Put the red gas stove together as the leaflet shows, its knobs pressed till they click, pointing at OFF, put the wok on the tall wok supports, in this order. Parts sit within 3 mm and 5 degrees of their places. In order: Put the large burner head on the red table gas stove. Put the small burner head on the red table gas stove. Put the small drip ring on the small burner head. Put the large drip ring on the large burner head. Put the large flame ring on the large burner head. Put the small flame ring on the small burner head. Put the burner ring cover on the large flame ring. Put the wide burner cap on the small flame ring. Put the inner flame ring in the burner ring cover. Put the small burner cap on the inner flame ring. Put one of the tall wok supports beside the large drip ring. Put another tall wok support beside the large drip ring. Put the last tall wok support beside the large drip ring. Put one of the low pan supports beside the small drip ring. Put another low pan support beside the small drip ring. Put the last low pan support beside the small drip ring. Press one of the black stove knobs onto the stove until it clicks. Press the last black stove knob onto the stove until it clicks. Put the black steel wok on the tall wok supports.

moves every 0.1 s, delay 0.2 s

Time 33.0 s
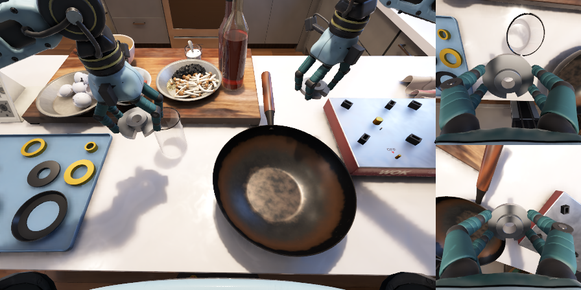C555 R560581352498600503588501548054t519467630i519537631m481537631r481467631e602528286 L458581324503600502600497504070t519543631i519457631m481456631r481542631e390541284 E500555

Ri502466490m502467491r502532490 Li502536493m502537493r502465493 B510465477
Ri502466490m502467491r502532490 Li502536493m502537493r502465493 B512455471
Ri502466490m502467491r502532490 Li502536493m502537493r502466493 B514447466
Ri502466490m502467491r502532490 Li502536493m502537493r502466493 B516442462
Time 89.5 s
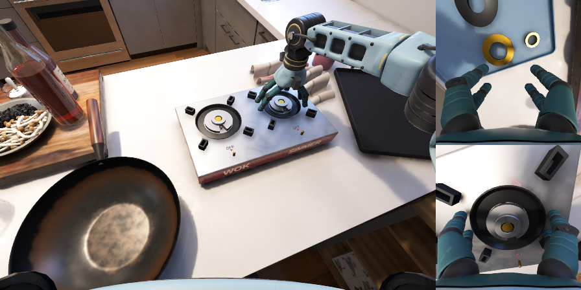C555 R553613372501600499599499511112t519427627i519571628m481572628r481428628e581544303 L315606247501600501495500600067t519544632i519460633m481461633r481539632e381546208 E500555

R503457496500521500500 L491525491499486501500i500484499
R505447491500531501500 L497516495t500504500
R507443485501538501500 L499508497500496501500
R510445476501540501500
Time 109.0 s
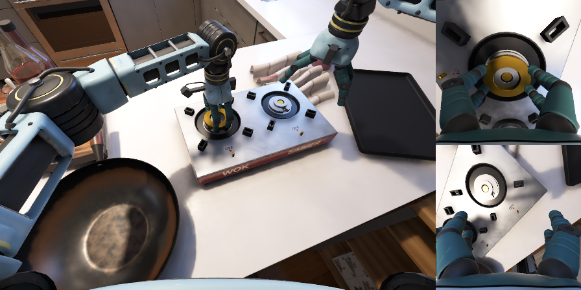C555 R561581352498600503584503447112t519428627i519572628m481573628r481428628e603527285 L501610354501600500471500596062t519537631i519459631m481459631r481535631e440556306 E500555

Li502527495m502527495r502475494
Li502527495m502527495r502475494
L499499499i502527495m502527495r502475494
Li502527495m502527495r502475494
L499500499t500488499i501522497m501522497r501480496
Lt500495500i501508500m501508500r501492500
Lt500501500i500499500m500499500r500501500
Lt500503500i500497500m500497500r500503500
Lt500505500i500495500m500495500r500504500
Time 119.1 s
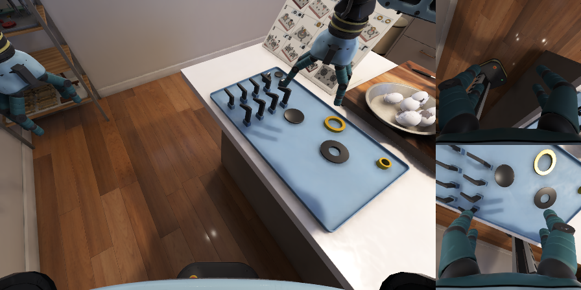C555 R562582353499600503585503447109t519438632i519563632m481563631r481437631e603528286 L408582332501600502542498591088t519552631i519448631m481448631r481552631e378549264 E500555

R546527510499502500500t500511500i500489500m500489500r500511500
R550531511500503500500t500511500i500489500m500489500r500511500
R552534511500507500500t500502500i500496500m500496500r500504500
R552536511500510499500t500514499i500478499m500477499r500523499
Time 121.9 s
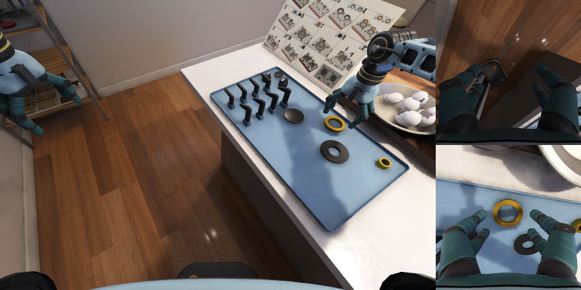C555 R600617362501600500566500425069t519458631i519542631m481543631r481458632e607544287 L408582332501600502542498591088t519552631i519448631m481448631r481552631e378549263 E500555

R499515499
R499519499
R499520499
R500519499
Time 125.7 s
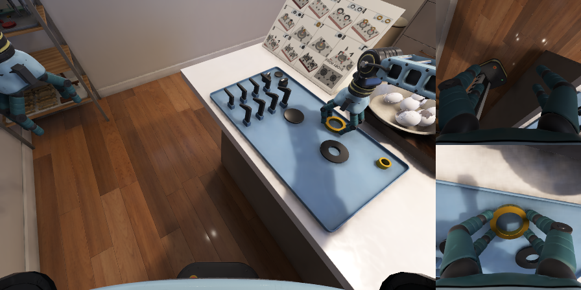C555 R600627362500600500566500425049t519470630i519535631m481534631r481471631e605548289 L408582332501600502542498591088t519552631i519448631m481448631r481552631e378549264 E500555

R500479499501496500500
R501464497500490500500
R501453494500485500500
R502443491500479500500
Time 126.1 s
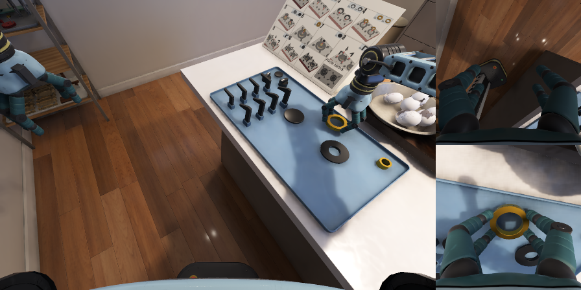C555 R600623362500600500568500427049t519470630i519535631m481534631r481470631e606547288 L408582332501600502542498591088t519552631i519448631m481448631r481552631e378549263 E500555

R503438486500476500500
R505437480499473500500
R507439472499473500500
R510445463499473500500
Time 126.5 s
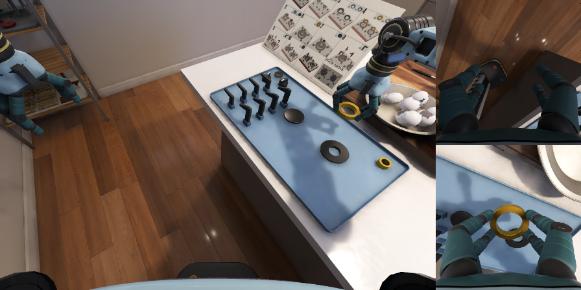C555 R600606359500600501582500443049t519470630i519535631m481534631r481470631e609541284 L408582332501600502542498591088t519552631i519448631m481448631r481552631e378549263 E500555

R512451455499474500500e524489461
R514460447499478500500e526496455
R515468443500484500500
R515479443500490501500
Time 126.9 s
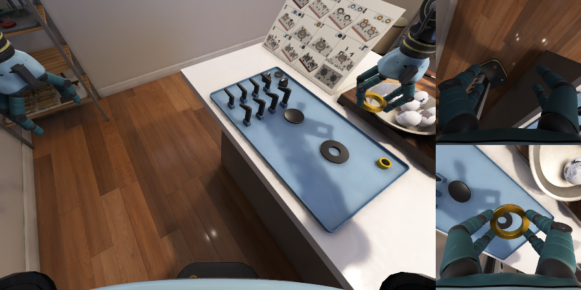C555 R603589348500600501595500469049t519470630i519535631m481534631r481470631e616537274 L408582332501600502542498591088t519552631i519448631m481448631r481552631e378549263 E500555

R514487446501494501500
R512493455
R509496465
R506498478499499500500
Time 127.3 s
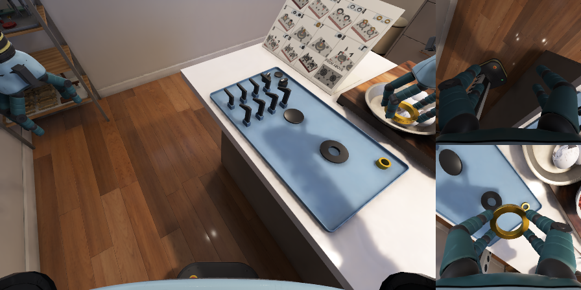C555 R608582331500600503598501481049t519470630i519535631m481534631r481470631e625540258 L408582332501600502542498591088t519552631i519448631m481448631r481552631e378549264 E500555

hold
hold
hold
hold
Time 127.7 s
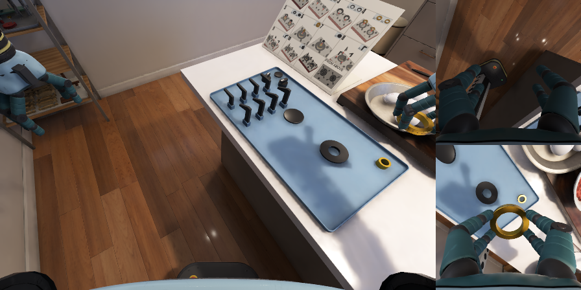C555 R610582325500600503598501482049t519470630i519535631m481534631r481470631e627544251 L408582332501600502542498591088t519552631i519448631m481448631r481552631e378549264 E500555

hold
B500498498
B499493492
B497485484
B495476475
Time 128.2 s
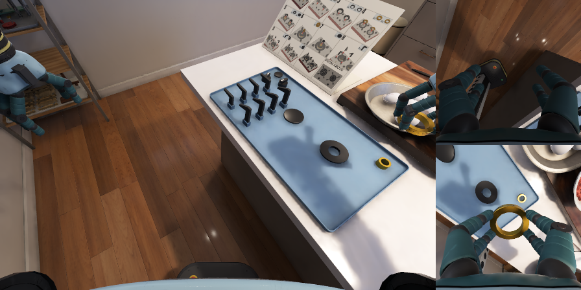C555 R610582325500600502598501482049t519470630i519535631m481534631r481470631e628544250 L408582332501600502542498591088t519552631i519448631m481448631r481552631e379549264 E500555

B493468466
B491460457
B489454450
B488448444
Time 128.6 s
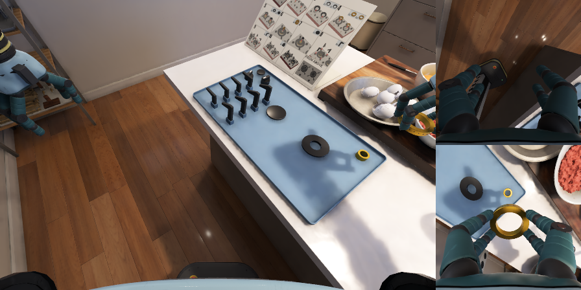C555 R610582324500600502598500482049t519470630i519535631m481534631r481470631e629544250 L408582332501600502542498591088t519552631i519448631m481448631r481552631e380549263 E500555

B486443439
Rt499515497i501472493m501473493r501525493 B485439434
Ri501472493m501473493r501525493 B484436430
Ri501472493m501473493r501525493 B483434428
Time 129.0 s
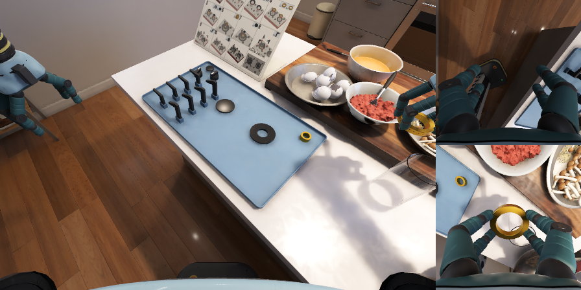C555 R610582324500600502598501482049t519470630i519535631m481534631r481470631e628544250 L408582332501600502542498591088t519552631i519448631m481448631r481552631e379549263 E500555

Ri501473493m501473493r501525493 B483432427
Ri501473493m501473493r501525493 B483432426
Ri501473493m501473493r501525493 B483433427
R499499498i501473493m501473493r501525493 B483435429
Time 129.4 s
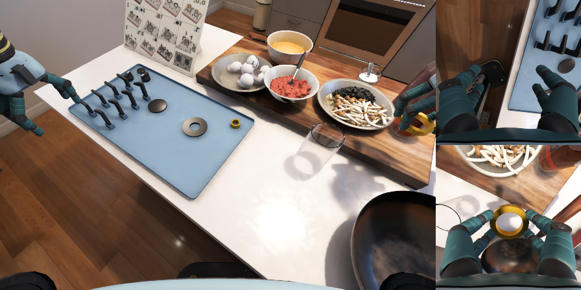C555 R610582324500600502598501482049t519469630i519534631m481533631r481470631e627544250 L408582332501600502542498591088t519552631i519448631m481448631r481552631e378549263 E500555

Ri501473493m501473493r501525493 B484438432
Ri501473493m501473493r501525493 B486442437
Ri501473493m501473493r501525493 B487447442
Ri501473493m501473493r501525493 B489452449
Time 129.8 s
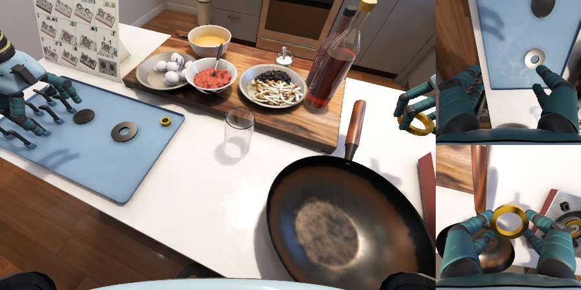C555 R610582324499600502598501482049t519469630i519534631m481533631r481470631e626544250 L408582332501600502542498591088t519552631i519448631m481448631r481552631e377549263 E500555

Ri501473493m501473493r501525493 B490459455
Ri501473493m501473493r501525493 B493466463
Ri501473493m501473493r501525493 B494474471
Ri501473493m501473493r501525493 B496481481
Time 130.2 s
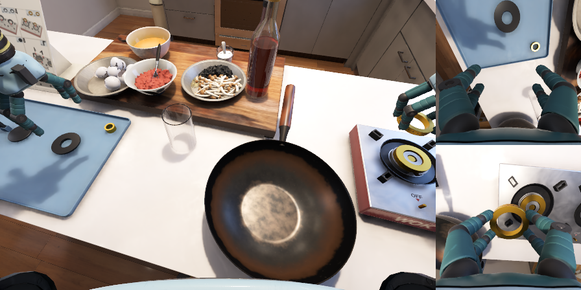C555 R609582324499600502598501482049t519469630i519534631m481533631r481470631e626544250 L407582332500600502542498591088t519552631i519448631m481448631r481552631e377549264 E500555

Ri501473493m501473493r501525493 B498490490
Ri501473493m501473493r501525493
Ri501473493m501473493r501525493
Ri501473493m501473493r501525493
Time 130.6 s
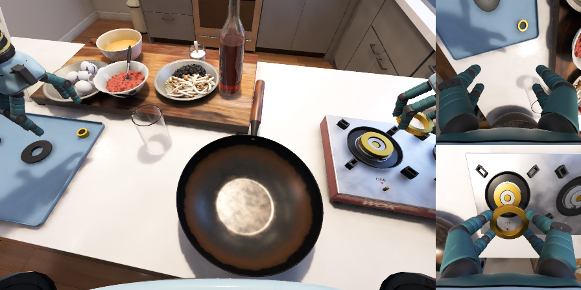C555 R609582325499600502598501482049t519469630i519534631m481533631r481470631e626544251 L407581332500600502542498591088t519552631i519448631m481448631r481552631e377549264 E500555

Ri501473493m501473493r501525493
Ri502473493m502473493r502525493
Ri502473493m502473493r502525493
Ri502473493m502473493r502525493
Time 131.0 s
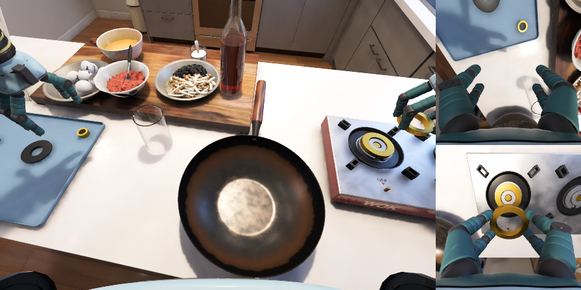C555 R610582324500600502598501482049t519469630i519534631m481533631r481470631e628544250 L408582332501600502542498591088t519552631i519448631m481448631r481552631e379549264 E500555

Ri502473493m502473493r502525493
Ri502473493m502473493r502525493
Ri502473493m502473493r502525493
Ri502473493m502473493r502525493
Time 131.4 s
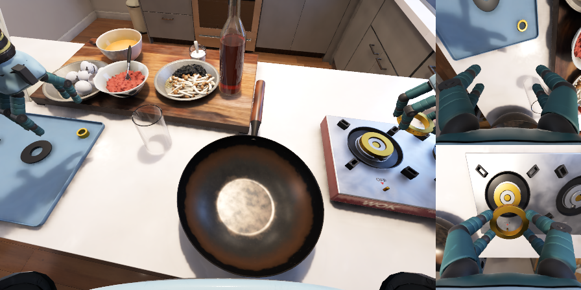C555 R610582324500600502598501482049t519469630i519534631m481533631r481470631e627544250 L408582332501600502542498591088t519552631i519448631m481448631r481552631e378549264 E500555

Ri502473493m502473493r502525493
Ri502473493m502473493r502525493
R501500499i502473493m502473493r502525493
R509502498499501500500i502473493m502473493r502525493
R519505497498501500500i502473493m502473493r502525493
R534509496498502499500i502473493m502473493r502525493
R545513495499503499500i502473493m502473493r502525493
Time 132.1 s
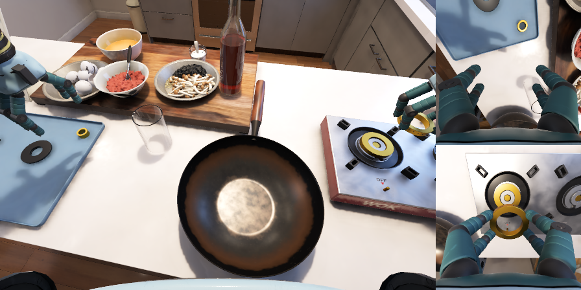C555 R610582324500600502598501482049t519469630i519534631m481533631r481470631e627544250 L408582332501600502542498591088t519552631i519448631m481448631r481552631e378549264 E500555

R555516494500504499500i502473493m502473493r502525493
R560519493500506500500i502473493m502473493r502525493
R563521492500514500500i502473493m502473493r502525493
R564523492500523499500i502473493m502473493r502525493
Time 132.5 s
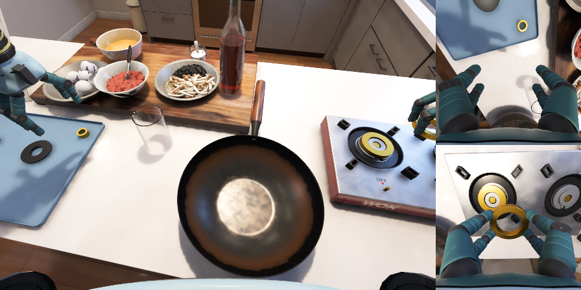C555 R625587323500600500598500479049t519469630i519534631m481533631r481470631e628547247 L408582332501600502542498591088t519552631i519448631m481448631r481552631e378549264 E500555

R564525493500533499500i502473493m502473493r502525493
R562526493500538498500i502473493m502473493r502525493
R557528493500539498500i502473493m502473493r502525493
R549529494500536498500i502473493m502473493r502525493
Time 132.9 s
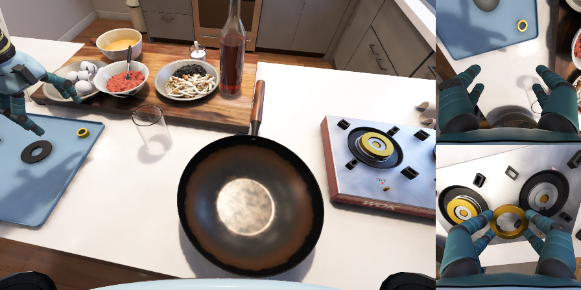C555 R643593322499600500592501460049t519469630i519534631m481533631r481470631e628548247 L408582332501600502542498591088t519552631i519448631m481448631r481552631e378549264 E500555

R535527495500528499500i502473493m502473493r502525493
R523524497500519499500i502473493m502473493r502525493
R512516498500511499500i502473492m502473492r502525493
Ri502473492m502473492r502525493
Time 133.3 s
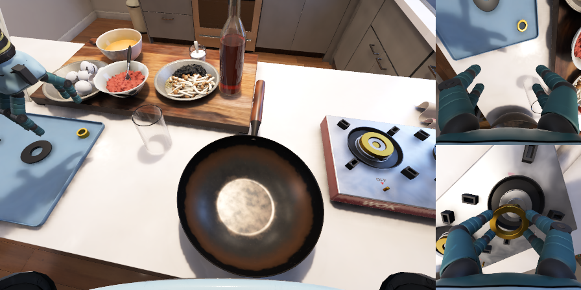C555 R659603320499600500569500428049t519469630i519534631m481533631r481470631e627548250 L408582332501600502542498591088t519552631i519448631m481448631r481552631e378549264 E500555

Ri502473493m502473493r502525493
Ri502473493m502474493r502525493
Ri502473493m502474493r502525493
Ri502473493m502474493r502525493
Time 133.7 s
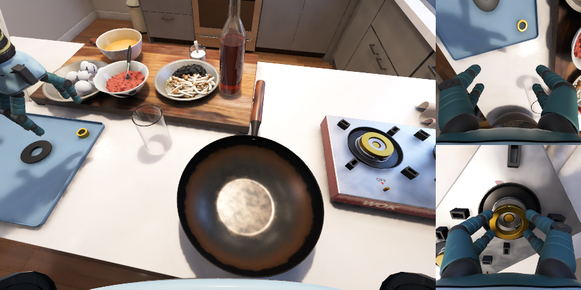C555 R662607320500600499562500421049t519469631i519534631m481533631r481470631e627548252 L408582332501600502542498591088t519552631i519448631m481448631r481552631e378549264 E500555

Ri502473493m502474493r502525493
Ri502473493m502474493r502525493
Ri502473493m502474493r502525493
Ri502473493m502474493r502525493
Ri502473493m502474493r502525493
Ri502473493m502474493r502525493
Ri502473493m502474493r502525493
Ri502473493m502474493r502525493
Ri502473493m502474493r502525493
Ri502473493m502474493r502525493
R498499499i502473493m502474493r502525493
Ri502473493m502474493r502525493
Ri502473493m502474493r502525493
Ri502473493m502474493r502525493
Ri502473493m502474493r502525493
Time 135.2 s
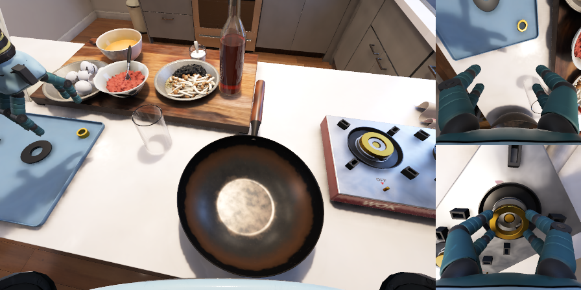C555 R662607320500600500562500421049t519469631i519534631m481533631r481470631e627548252 L408582332501600502542498591088t519552631i519448631m481448631r481552631e378549264 E500555

Ri502473493m502474493r502525493
Ri502473493m502474493r502525493
Ri502473493m502474493r502525493
R499501499i502473493m502474493r502525493
R500502499i502473493m502474493r502525493
R500503499i502473493m502474493r502525493
R500504499i502473493m502474493r502525493
R499505499i502473493m502474493r502525493
R499505498i502473493m502474493r502525493
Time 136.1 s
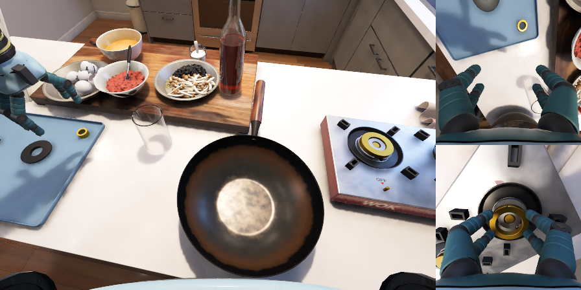C555 R662608320500600500562500421049t519469630i519534631m481533631r481470631e627548252 L408582332501600502542498591088t519552631i519448631m481448631r481552631e378549264 E500555

R499505498i502473493m502474493r502525493
R499505498i502473493m502474493r502525493
R499504499i502473493m502474493r502525493
Ri502473493m502474493r502525493
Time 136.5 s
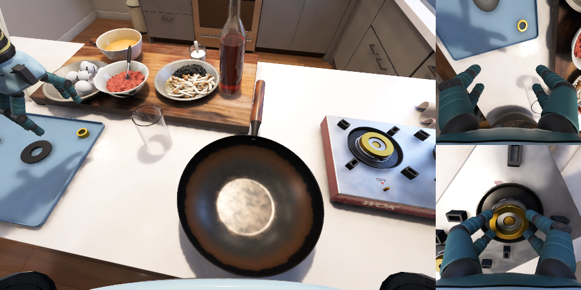C555 R662610320500600499562500421049t519469631i519534631m481533631r481470631e627549252 L408582332501600502542498591088t519552631i519448631m481448631r481552631e378549264 E500555

Ri502473493m502474493r502525493
Ri502473493m502474493r502525493
Ri502473493m503474493r503525493
Ri503473493m503474493r503525493
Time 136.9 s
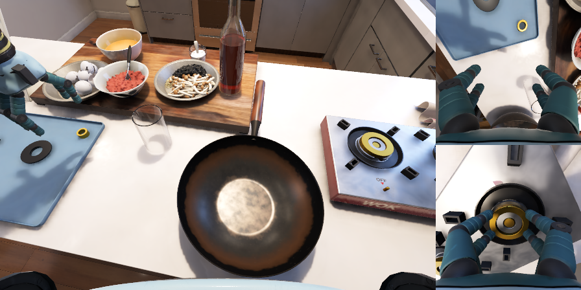C555 R662611320500600500562500421049t519469631i519534631m481533631r481470631e627549252 L408582332501600502542498591088t519552631i519448631m481448631r481552631e378549264 E500555

Ri503473493m503474493r503525493
Rt499512498i502480495m502480495r502519495 L498500499
R499500499t500504499i501493499m501493499r501507499 L491504500499500500500
Rt500499500i500501500m500501500r500499500 L481509501498499501500
Rt500497500i500503500m500503500r500497500 L467515502498498501500
R499499499t500495500i500505500m500505500r500495500 L457520503
Rt500487500i500512500m500512500r500486500 L448526504500497500500
